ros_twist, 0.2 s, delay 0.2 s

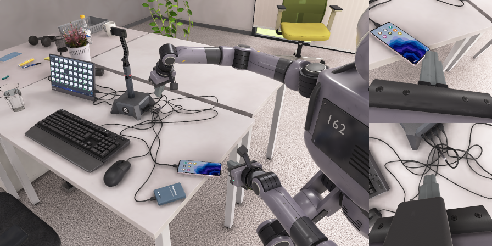R 471 -645 163, 17 -37 -91, -93 -38 -2, 0. L 331 -236 66, 3 -90 -44, -100 -3 1, 0. Camera 692 398 752, -25 -78 -58, -95 33 -3

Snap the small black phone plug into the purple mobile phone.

right_twist: {linear: {x: 0.001, y: 0.002, z: 0.000}, angular: {x: 0.31, y: -0.68, z: -1.74}}
right_gripper: {position: 0.058}
left_twist: {linear: {x: 0.000, y: 0.000, z: 0.000}, angular: {x: 0.00, y: 0.00, z: 0.00}}
left_gripper: {position: 0.000}
